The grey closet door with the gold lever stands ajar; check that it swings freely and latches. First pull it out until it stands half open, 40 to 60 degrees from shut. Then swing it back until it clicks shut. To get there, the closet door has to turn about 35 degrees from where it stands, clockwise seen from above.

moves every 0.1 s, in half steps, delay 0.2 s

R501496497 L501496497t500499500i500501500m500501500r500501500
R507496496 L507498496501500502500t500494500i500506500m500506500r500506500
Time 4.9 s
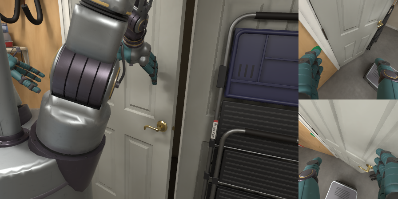C521 R481559508493571570600509501202t500381732i537616735m500616735r463616735e505414374 L341591549570565530541498409202t500620732i537383734m500383734r463383734e306447460

R513498495500502500500 L517500493502502503500t500488500i500512500m500512500r500512500
R527498492500506500500 L534504488502506508500t500489500i500512500m500512500r500512500
R543496490500510500500 L550510483502508512500t500491500i500511500m500511500r500511500
R558496486500512500500 L572516481505512518500t500493500i500511500m500511500r500511500
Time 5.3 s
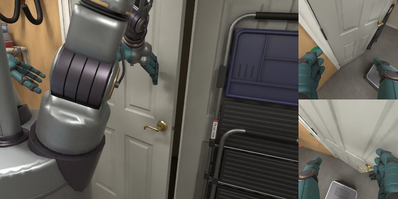C521 R484559507495571570600508499202t500381732i537616735m500616735r463616735e506414373 L344592548569566530539500408185t500609732i537395735m500395735r463395735e308445459

R571498483500514500500 L589518475510516522500t500494500i500511500m500511500r500511500
R581498480500516500500 L602516473511518524500t500494500i500511500m500511500r500511500
R586498477500518500500 L607516470511520524500t500493500i500511500m500511500r500511500
R586498473500518500500i500502499 L610514471511522524500t500492499i500511500m500511500r500511500
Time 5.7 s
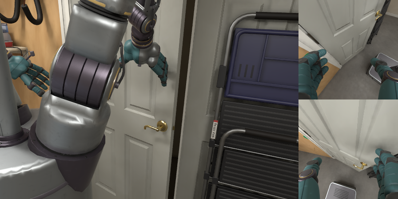C521 R500559504502571570599509487202t500381732i537616735m500616735r463616735e507415368 L364598543561575527527512405161t500600733i537411735m500411735r463411735e314441459

R584500469502520499500 L608514472510524522500t500491499i500511500m500511500r500511500
R583500468501520497500 L609512469512526521500t500491499i500512500m500512500r500512500
R581502464499520498500 L609512469514526517500t500490500i500512500m500512500r500512500
R580500462499520498500 L608514467513526516500t500490500i500512500m500512500r500512500
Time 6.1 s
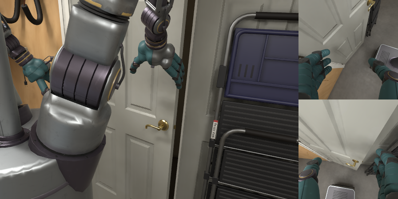C521 R516559499510571570597509476202t500381732i537617734m500616735r463616735e508415362 L384602538554581524509522403139t500591732i537423735m500423735r463423735e321437460

R578500459499520498500 L607514466515526515500t500489500i500512500m500512500r500512500
R577500457499518498500 L607514466514528513500t500489500i500512500m500512500r500512500
R576500455499520498500 L604514465516528512500t500488500i500512500m500512500r500512500
R574498452499520498500 L607516466517528509500t500489500i500512500m500512500r500512500
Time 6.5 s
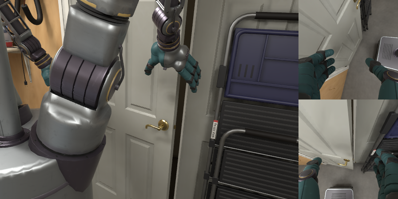C521 R535559490521571567592509462202t500381732i537617734m500616735r463616735e508416355 L410606531548585522484534407109t500577732i537440735m500440735r463440735e326438466

R571500451499520498500 L605518462515526506500t500489500i500512500m500512500r500512500
R569498448499520498500 L601520464515526503500t500488500i500512500m500512500r500512500
R568500446499520498500 L601520464516526500500t500488500i500512500m500512500r500512500
R566500442499520498500 L601522464514526497500t500488500i500513500m500513500r500513500
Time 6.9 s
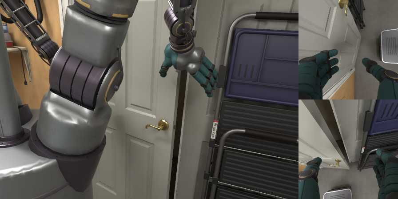C521 R551559479530571564586509450202t500381732i537617734m500616735r463616735e507416349 L432611524547585523464542417081t500564732i537455735m500455735r463455735e329447478

R564498442499520498500 L601522464512524493500t500488500i500512500m500512500r500512500e495592574
R561498441499518498500 L600524465513522490500t500488500i500506500m500506500r500506500
R558498440499518498500 L597526464514520488500t500488500i500506500m500506500r500506500
R549500445499518498500 L599526463514518483500t500488500
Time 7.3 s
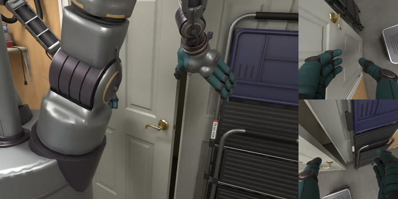C521 R563559468537571560580509440202t500381732i537617734m500616735r463616735e505417343 L452616517552582522452550427057t500552732i537467735m500467735r463467735e331463492

R540500453497514499500 L599524463513516479500t500488500e481654568
R527498467497510499500 L596522467513514474500t500488500e483656560
R515498478499508498500 L593518469511510471500t500498499i500502499m500502499r500502499e502646549
R507498487 L582514470511506471500t500494498i500505499m500505499r500505499e499636539
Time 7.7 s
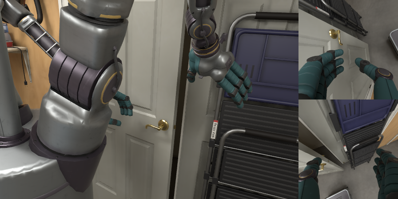C521 R573559458542571556573509433202t500381732i537617734m500616735r463616735e502417339 L477622509566572522451564440037t500536732i537470735m500470735r463470735e333489507

L566510475509502475500t500499500i500501500m500501500r500501500e490638526
L543504483506500478500t500494499i500501500m500501500r500501500
L525500491503500485500t500491498i500503499m500503499r500503499
L510500497501500490500t500501500i500498500m500498500r500498500
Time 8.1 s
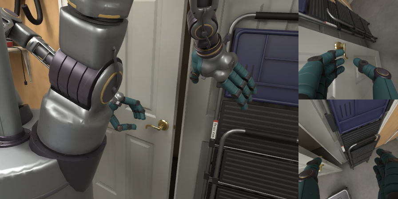C521 R574559457543571555573509432202t500381732i537617734m500616735r463616735e502417338 L490624505576560525460573445032t500533731i537473734m500473734r463473734e334513513

L501500497t500501501
Lt500503502
hold
hold
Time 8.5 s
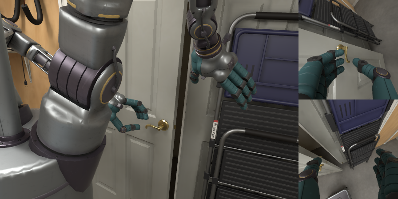C521 R574559457544571555572508432202t500381732i537617734m500616735r463616735e502417339 L491624505578557525463575445032t500532731i537471734m500471734r463471734e332519513

hold
hold
R496494497 L496496497
R496492497
hold
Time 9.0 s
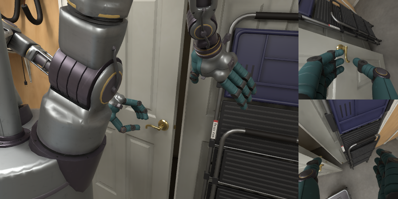C521 R574559457544571555572508432202t500381732i537617734m500616735r463616735e502417338 L491624505578557525463575445033t500532732i537471734m500471734r463471734e331519513

hold
hold
L506498503
L515502510
L530512517500498500500
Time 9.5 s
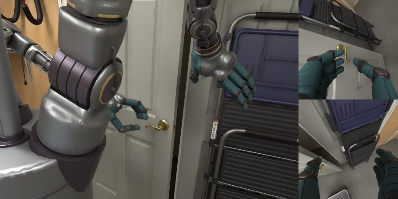C521 R574559457544571555572508431202t500381732i537617734m500616735r463616735e502417338 L492624505578557525463575445033t500532732i537471734m500471734r463471734e332519513

L542520522
L548526521500498500500
L546528520t500497500i500502501m500502501r500502501
L540524514500498500500t500495500i500504501m500504501r500504501e541536512
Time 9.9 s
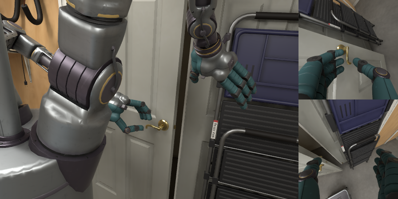C521 R574559457544571555572508431202t500381732i537617734m500616735r463616735e502417338 L499627509578557526463575445033t500532732i537471734m500471734r463471734e340523516

L531518510t500495500i500505500m500505500r500505500
L519510505502498499500t500495500i500506500m500506500r500506500
L509504504t500495500i500506500m500506500r500506500
L503500501t500495500i500506500m500506500r500506500
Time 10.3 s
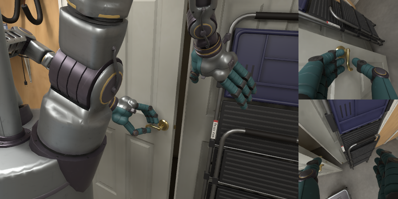C521 R574559457544571555572508432202t500381732i537617734m500616735r463616735e502417338 L507633512578557526464575444024t500528732i537475735m500475735r463475735e347529517

Lt500495500i500506500m500506500r500506500
Lt500495500i500506500m500506500r500506500
Lt500495500i500506500m500501500r500506500
Lt500495500i500506500m500500499r500506500
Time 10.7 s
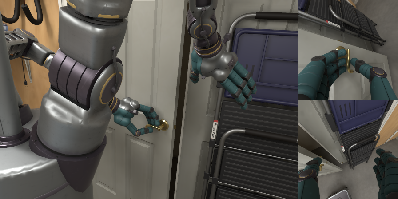C521 R574559457544571555572508432202t500381732i537617734m500616735r463616735e502417338 L508634513578557527464575445011t500521732i537483735m500482735r463483735e348530518

L495498496t500500499i500506500r500506500
L492496491t500494497i500503498m500507498r500503498
L485496481500504500500t500488495i500504497m500512497r500504497
L474496471500506500500t500483493i500506496m500515495r500506496
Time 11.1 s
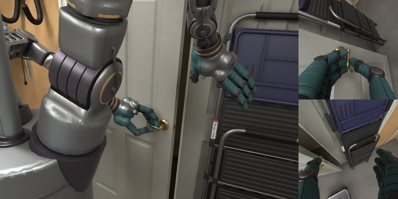C521 R574559457544571555572508432202t500381732i537617734m500616735r463616735e502417338 L508634512578557527464575445011t500519732i537490735m500480735r463490735e348530517

L462496457500510500500r500507497
L452496447500512500500m500516494e455498489
L440494437500514500500r500507497e443496484
L432494432500516500500e434494480
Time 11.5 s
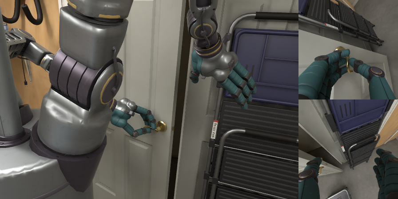C521 R574559457544571555572509432202t500381732i537617734m500616735r463616735e502417338 L501634504579557522461575447007t500516731i537495731m500481736r463490734e341529516

L427496431500518500500
L423496433498518501500
L422494434498518501500
R496496497 L421494436498518501500
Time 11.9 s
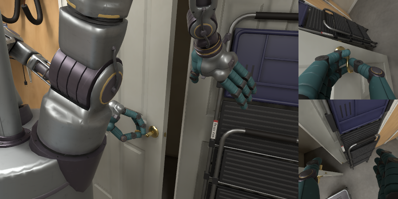C521 R574559457544571555572509432202t500381732i537617734m500616735r463616735e502417338 L489634491581557514455576452007t500516731i537496731m500481736r463490734e326527511

L418496440500518500500
L417494441498516501500
L417494446498516501500
L423496452498516501500
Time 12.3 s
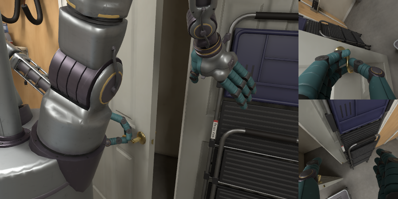C521 R574559457544571555572508432202t500381732i537617734m500616735r463616735e502417338 L472634478582557503449576459007t500516731i537496731m500481736r463490734e310524502

L429496459500516500500
L438494466500514500500
L448494472498510501500
L461494479498508501500
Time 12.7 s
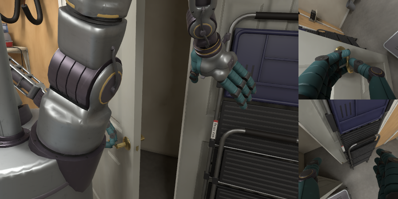C521 R574559457544571555573508432202t500381732i537617734m500616735r463616735e502417338 L456634468582557493445576465007t500517731i537496731m500482736r463491733e295520492

L471496484
L481496490500504500500
L490494494
hold
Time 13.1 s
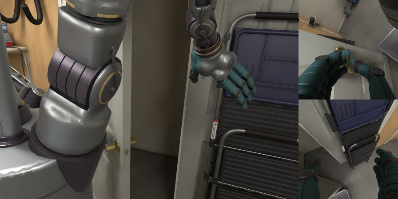C521 R574559457544571555572508432202t500381732i537617734m500616735r463616735e502417338 L448634464582557489443575467007t500517731i537496731m500482736r463491733e288518486

hold
hold
Lm500516494r500505498
L507496501500498500500
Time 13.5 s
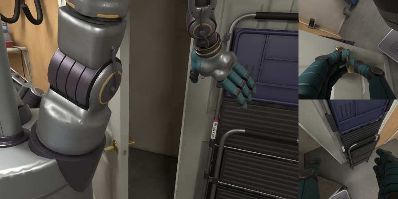C521 R574559457544571555572508432202t500381732i537617734m500616735r463616735e502417338 L447634464581557488443575468007t500517731i537496731m500482736r463491733e288518486

L516496505500496500500
L533494514500492500500
L551494522500490500500
L570496534500486500500e562522553
